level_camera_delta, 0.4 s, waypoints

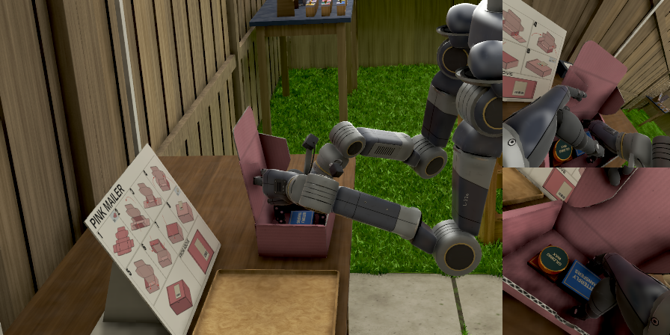R 69 798 1697, -2 100 0, -100 -2 9, 81, tips 15 -2 124, 21 95 125, 4 94 125, -13 96 122, -27 95 107. L 40 639 1601, 26 31 91, 96 0 -28, 96, tips 15 12 123, 24 -106 124, 6 -108 125, -10 -40 66, -22 -39 60. Base. Camera 1595, -2 36 93, 100 7 0

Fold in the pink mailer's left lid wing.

R502516500500500498505t499501501i500500500m500512501r500500500l500502499 L546499457500500500499t500500500i500501500m500501500r500500500l500500500 B500500500
